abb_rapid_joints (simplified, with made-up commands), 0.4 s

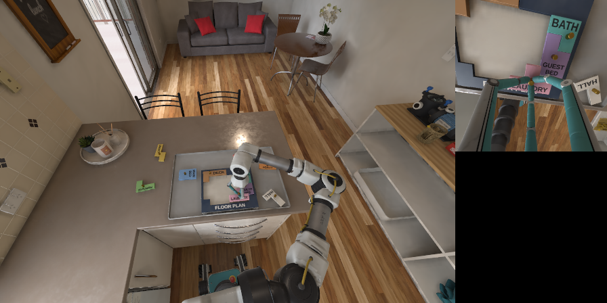R joints 90 49 -82 110 -90 97 -3, 452 -158 70, 0 -1 -100, -44 -90 2, 7, tips 0 -9 199, 8 5 199, -10 6 199. Torso joints 342. Base. Camera 88 -23 959, 59 -12 -80, -20 -98 0
MoveAbsJ [90.3,49.5,-82.1,110.4,-89.6,97.3,-3.3], v10, fine, tool0;
g_MoveTo 7.1;
Set_thumb [0.0,-8.8,199.0];
Set_index [8.1,5.2,199.5];
Set_middle [-9.9,5.7,199.4];
Set_torso [341.8];
Set_base [0.0,0.0,0.0];

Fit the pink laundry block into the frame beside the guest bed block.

MoveAbsJ [90.1,49.2,-82.4,110.2,-90.3,97.1,-3.3], v10, fine, tool0;
Set_thumb [0.0,4.7,194.5];
Set_index [-11.8,-5.8,190.4];
Set_middle [11.1,-5.2,189.4];
